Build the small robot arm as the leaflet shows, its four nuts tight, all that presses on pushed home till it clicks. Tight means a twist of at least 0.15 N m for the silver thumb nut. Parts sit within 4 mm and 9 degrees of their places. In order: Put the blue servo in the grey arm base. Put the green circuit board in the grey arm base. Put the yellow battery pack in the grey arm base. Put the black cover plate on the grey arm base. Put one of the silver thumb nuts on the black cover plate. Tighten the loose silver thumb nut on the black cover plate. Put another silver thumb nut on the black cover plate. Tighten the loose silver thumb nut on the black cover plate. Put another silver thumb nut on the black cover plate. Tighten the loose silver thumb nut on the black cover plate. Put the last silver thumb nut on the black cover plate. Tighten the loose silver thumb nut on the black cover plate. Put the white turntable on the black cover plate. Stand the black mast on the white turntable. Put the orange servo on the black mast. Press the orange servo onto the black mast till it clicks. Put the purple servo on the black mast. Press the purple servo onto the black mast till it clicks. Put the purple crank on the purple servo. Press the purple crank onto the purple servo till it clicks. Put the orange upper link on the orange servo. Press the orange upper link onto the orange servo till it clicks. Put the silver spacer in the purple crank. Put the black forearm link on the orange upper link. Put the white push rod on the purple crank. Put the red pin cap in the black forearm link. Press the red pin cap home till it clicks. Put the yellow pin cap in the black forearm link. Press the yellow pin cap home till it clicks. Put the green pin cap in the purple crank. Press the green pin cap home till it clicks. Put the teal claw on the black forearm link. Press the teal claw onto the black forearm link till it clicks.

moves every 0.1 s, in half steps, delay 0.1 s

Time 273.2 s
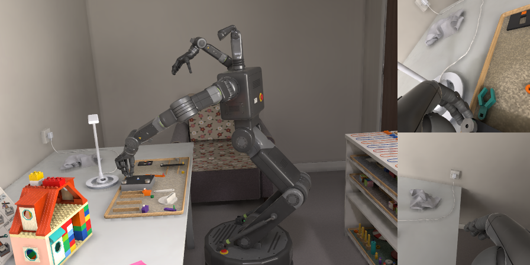C515 R467561867489591460404500528096t515488623i521606624m504606625r487607622l472604602e557562903 L401666699500600500569500427017t517470624i524438626m506438625r490457556l478459551e479581652

L501498501500570500500
L501498501500546500500
L501498501500520500500
hold
hold
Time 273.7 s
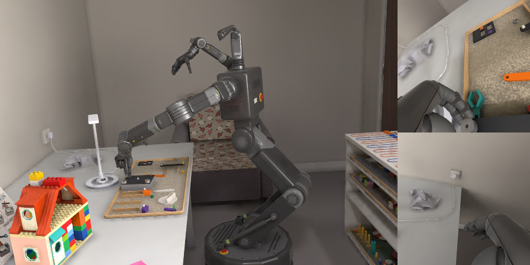C515 R467561867489591460404500528096t515488623i521606624m504606625r487607622l472604602e557562903 L401665700500600500537501407017t516470624i524438626m506438626r490457556l478459551e474584656

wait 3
L501500499
hold
hold
Lt499491497i499505498m500504498
L501500499497498500500t500497500i500501500m500501500
Lt500501500i500499500m500499500
L503500500500494500500t500502500i500499500m500499500
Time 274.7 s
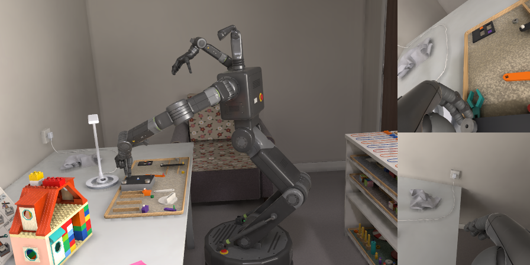C515 R467561867489591460404500528096t515488623i521606624m504606625r487607622l472604602e557562903 L401666699500600500537500407018t516470624i524438626m506438626r490457556l478459551e474584656

L503500500500468500500t500502500i500498500m500498500
L503500500499442499500t500503500i500498500m500498500
L503496500500434500500t500506500i499492500m500493500r500501502l500501502
L503496500500442500500t499505500i499492499m500491499r500503503
L501496501501448501500i499495499r500502506l500502505
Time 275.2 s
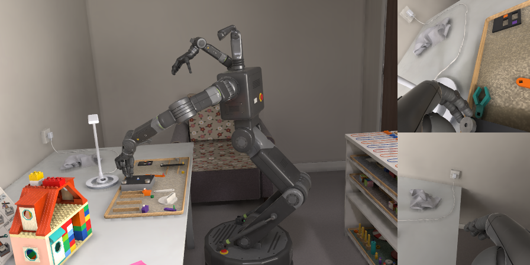C515 R467561867489591460404500528096t515488623i521606624m504606625r487607622l472604602e557562903 L402666699501600499565499424027t516475624i524433626m506433626r490457557l478459552e478582653

L500498503500450500500i500499500m500498500r500501505
L500498503500450500500m500501500r500501504
L500496503500450500500r500501503l501500502
L501498501500450500500m500501500r500500502
L500498500500444500500r500500502l501500502
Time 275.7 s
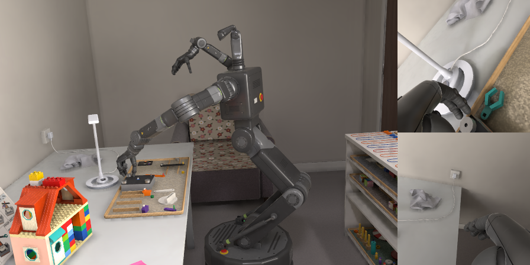C515 R467561867489591460404500528096t515488623i521606624m504606625r487607622l472604602e557562903 L402666699501600499591499459035t515478624i524428626m506428625r490460564l478461557e480580651

L500498500500432500500l500500502
L500498500500422500500r500500501
L499496501500414500500
L499498501500412500500
L499500501500412500500
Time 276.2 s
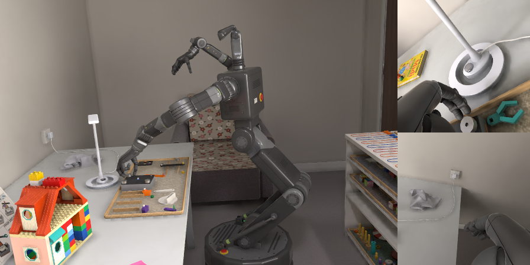C515 R467560867489591460404500528096t515488623i521606624m504606625r487607622l472604602e557562903 L402666699501600501598499519035t515478624i524428626m506428625r490460566l478461559e477583654

L501500501499410499500e449524545
L501498501499410499500
L501496501499424499500
L501498501499458499500
L503500500t500496500i500506500m500504500
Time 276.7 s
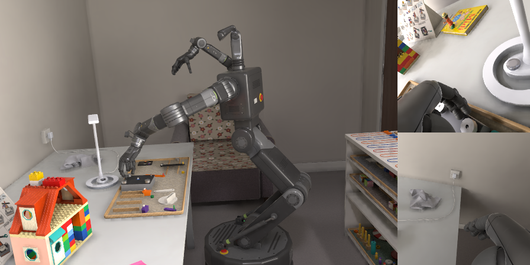C515 R467561867489591460404500528096t515488623i521606624m504606625r487607622l472604602e556562903 L401665699500600501558499581035t515478624i524428626m506428625r490460566l478461559e466589664

Lt500495500m500505500
Lt500495500i500506500m500505500
Lt500496500i500506500m500505500
L501498501500514500500t500496500i500506500m500505500
L500498500500546500500t500496500m500505500
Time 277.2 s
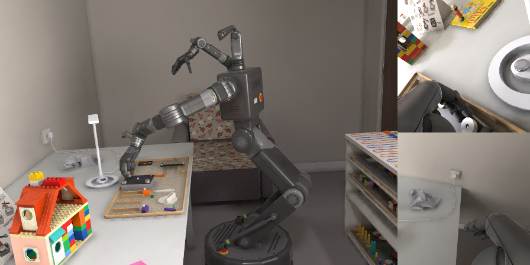C515 R467561867489591460404500528096t515488623i521606624m504606625r487607622l472604602e556562903 L402666699500600501553499585022t515472624i524436626m506434625r490460566l478461559e465590665

L501498499500574500500t500501500i500501499m500505500
L503498500500586500500t500497499i499504498m500501499
L504498501500590500500t500491497i499506498m500502498r500499499l500500499
L503498503501590501500t500486496i499509498m500503498r500500497l501500497
L501498501501588501500t500486496m500505498
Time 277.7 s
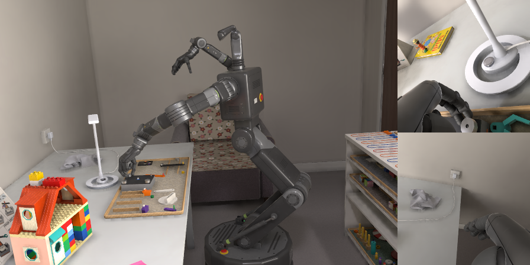C515 R467561867489591460404500528096t515488623i521606624m504606625r487607622l472604602e556562903 L401666699501600500591499541019t516471624i524437626m506438625r490460566l478461559e473585656

L503498503503584500500t501488497i498510497r500500497l501499497
L504498501503578500500r500500497l501499498
L503496500501568501500r500500497l500500498
L503496500501556501500r500500497l500500498
L503498500500550500500
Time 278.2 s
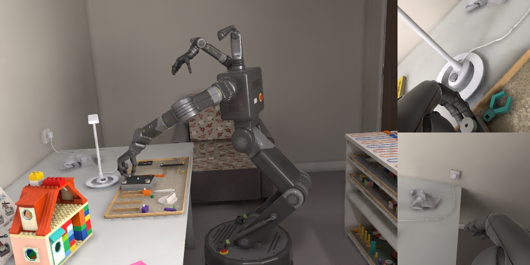C515 R467561867489591460404500528096t515488623i521606624m504606625r487607622l472604602e557562903 L401666699501600500596499471018t515470624i524437626m506438625r490460561l479460555e480581651

L503498500500548500500r500499497l500499498
L503498500500548500500
L503498500500550500500
L503498500500550500500r499499499l500499499
L503498500500560500500
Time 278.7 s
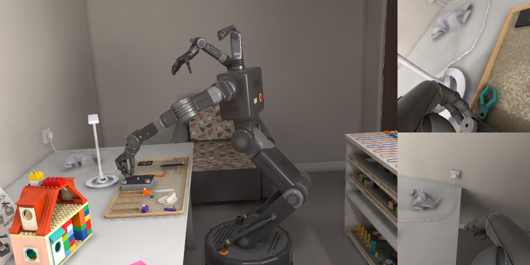C515 R467561867489591460404500528096t515488623i521606624m504606625r487607622l472604602e557562903 L401666699500600499575499434017t515470624i524437626m506438625r490459557l479459552e479581652

L503498500500572500500
L504496501501560499500i498511497r500499499l500500499
L504496501501530499500
hold
hold
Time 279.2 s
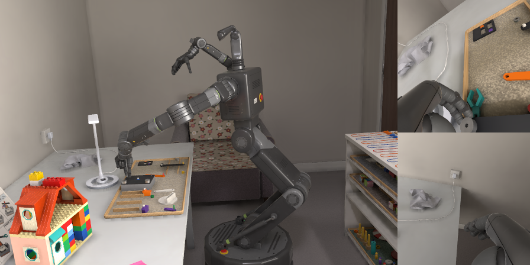C515 R467561867489591460404500528096t515488623i521606624m504606625r487607622l472604602e557562903 L401666699500600499538500408017t515470624i524437626m506438625r490458556l478458551e475585655

L503496500500500500500
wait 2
Lt502492498i499507498m500504499r500499500
L503496500501498499500t500498500i500502500m500501500r500499500
Lt500501500i500499500m500499500r500501500
L506494500501494499500t500501500i500499500m500499500r500501500
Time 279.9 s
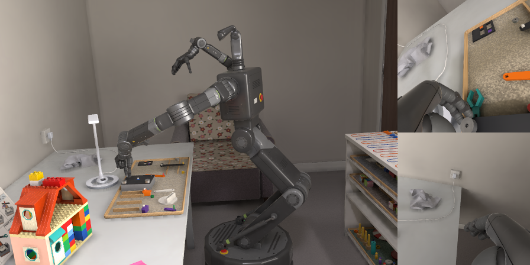C515 R467561867489591460404500528096t515488623i521606624m504606625r487607622l472604602e556562903 L401666699500600500537500407019t515471624i524436627m507437626r490457556l478459551e474586656

L504496501500468500500t500502500i499498500m500498500
L504498501499438499500t500503500i499498500m500498500
L503496500500432500500t500506500i500493499m500494499r500500502l500501501
L501494501501442501500i500493499m500493499r500500504l500501503
L501496501501448501500i500495499r500503504l501503504
